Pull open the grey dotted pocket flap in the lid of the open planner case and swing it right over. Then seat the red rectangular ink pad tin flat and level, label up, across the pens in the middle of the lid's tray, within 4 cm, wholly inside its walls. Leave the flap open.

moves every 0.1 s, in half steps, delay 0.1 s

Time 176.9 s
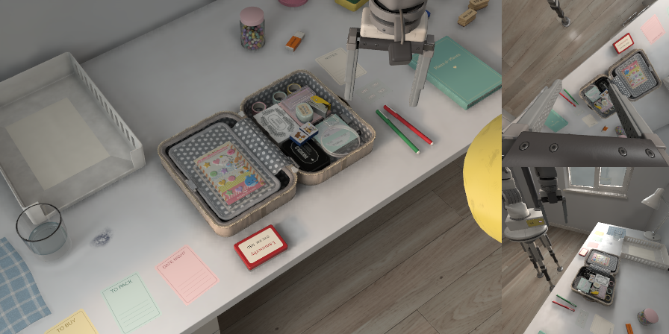C552 R539668409500600500401500517080e567571335

hold
R500504500
R500516500e500516500
R500534500e500534500
R500546500e500544500
R500550500e500544502
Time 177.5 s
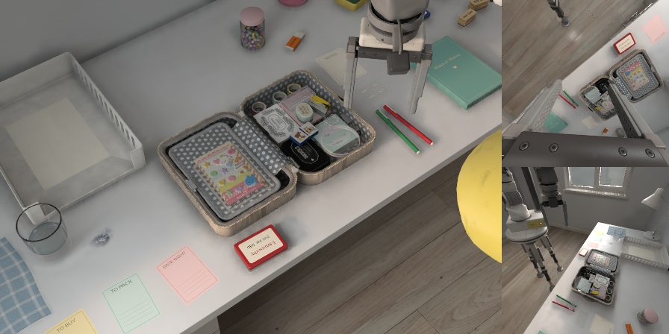C552 R539675409500600500401500517080e567577336

R500548500e500544502
R500546500e500544500
R500542500e500542500
R500542500e500540500
R500540500e500540500
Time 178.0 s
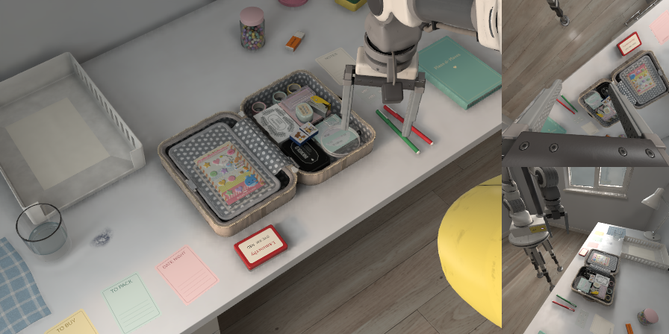C552 R539687408500600500401500517080e567588336

R500534500e500540498
R500524500e502536494
hold
hold
hold
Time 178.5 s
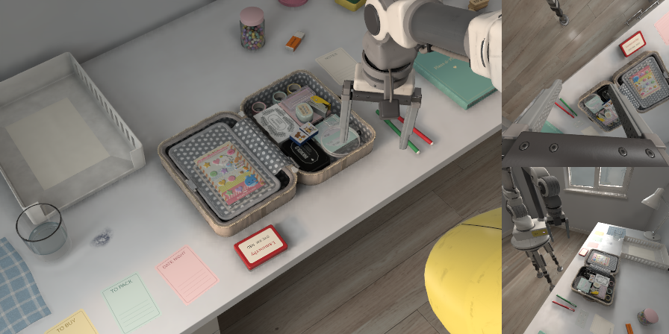C552 R539692409500600500401500517080e567595335

hold
hold
R482508504498504500460
R462516511496508502460
R440526515494512504460
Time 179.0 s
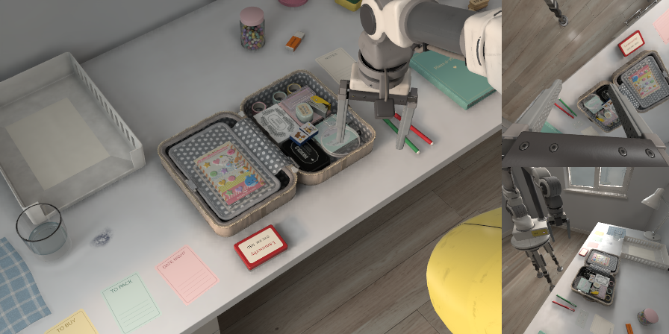C552 R535694410499600499402500519066e565597338

R424532520494518506464
R411540524492524506500
R403542524490528508500
R401546524488530510500
R401546524486532512500
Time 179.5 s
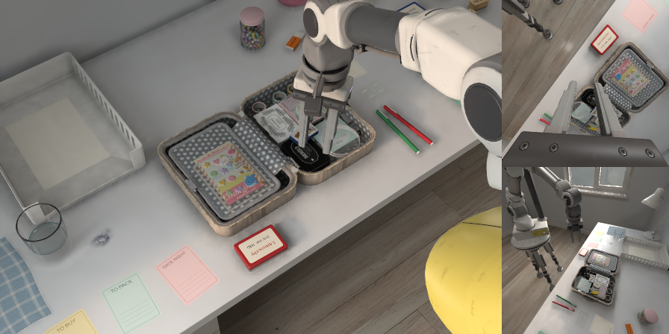C552 R511704415492599491409496541030e554608352

R401548526486532512500
R401550524488534510500
R403552524488534510500
R405554524488532510500
R409558526488530510500
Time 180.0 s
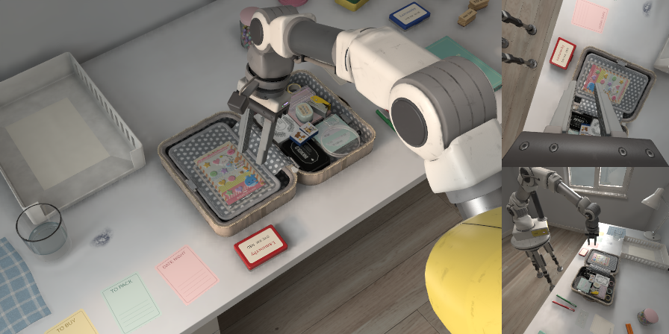C552 R485718422479596483426496567030e542627365

R409562524490528510500
R417566524490526510500
R424566520492522508500
R440564517496516506500
R456556513
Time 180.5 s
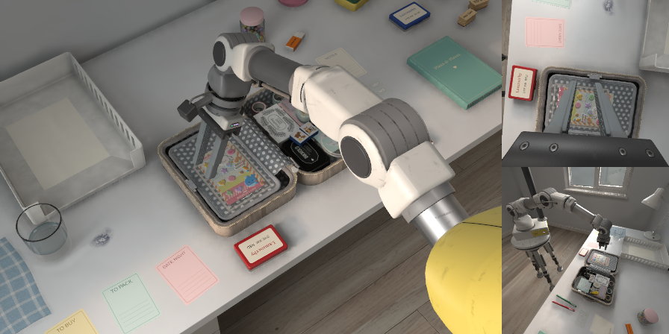C552 R464735427469593480442499581030e532653373

R472542511500502502500
R484528506
R494514504
hold
hold
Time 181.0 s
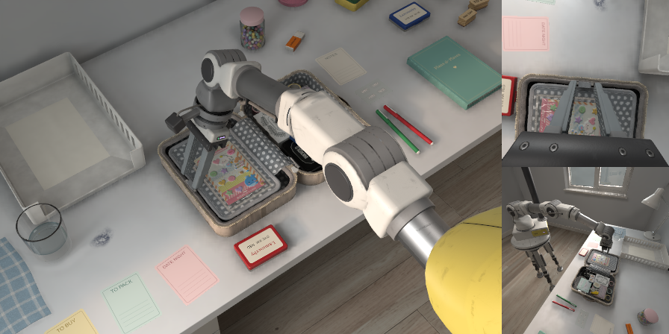C552 R460742428469593480443498582030e529663374

hold
hold
R502510500
R502518500
R500522498
R500516500
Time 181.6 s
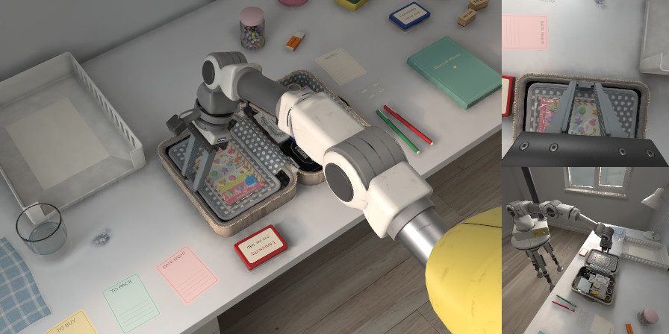C552 R460744428468593480443498582030e529664374

R500512500
R500508500
hold
R500506500500500500470
hold
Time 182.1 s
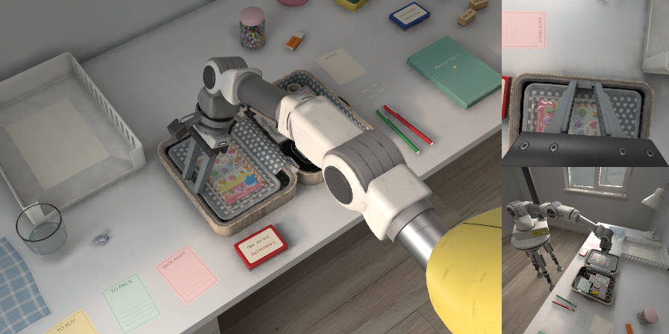C552 R460746428468593480442498582027e529665374

hold
hold
R500506500502500498500
R500506500510500488500
R500506500517500476500
R500506500523500467500
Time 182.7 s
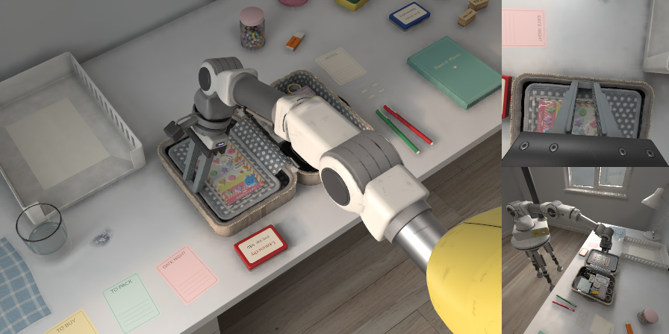C552 R460746428476596486443498582024e526664371

R500506500523500467500
R500506500523500467500
R502504500523500467500
R500504500523500469500
R500504500521500472500
